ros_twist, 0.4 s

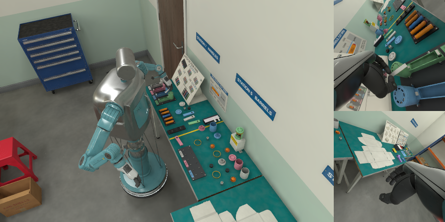R 287 -521 331, 1 0 -100, 91 -42 1, 38, tips 15 20 125, 21 73 125, 4 73 125. L 157 520 93, 11 17 -98, -86 51 -1, 2, tips 18 -34 106, 19 -56 108, 6 -44 64. Base. Camera 740 -1075 1536, -26 65 -71, 95 30 -7

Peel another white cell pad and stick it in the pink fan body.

right_twist: {linear: {x: 0.000, y: 0.000, z: 0.000}, angular: {x: 0.00, y: 0.00, z: 0.00}}
right_gripper: {position: 0.038}
right_thumb: {thumb_x: 0.000, thumb_y: 0.000, thumb_z: 0.000}
right_index: {index_x: 0.000, index_y: 0.000, index_z: 0.000}
right_middle: {middle_x: 0.000, middle_y: 0.000, middle_z: 0.000}
left_twist: {linear: {x: -0.193, y: 0.102, z: -0.020}, angular: {x: 0.08, y: -0.06, z: -0.62}}
left_gripper: {position: 0.000}
left_thumb: {thumb_x: 0.000, thumb_y: 0.000, thumb_z: 0.000}
left_index: {index_x: 0.000, index_y: 0.000, index_z: 0.000}
left_middle: {middle_x: 0.000, middle_y: 0.000, middle_z: 0.000}
cmd_vel: {linear: {x: 0.000, y: 0.000}, angular: {z: 0.000}}
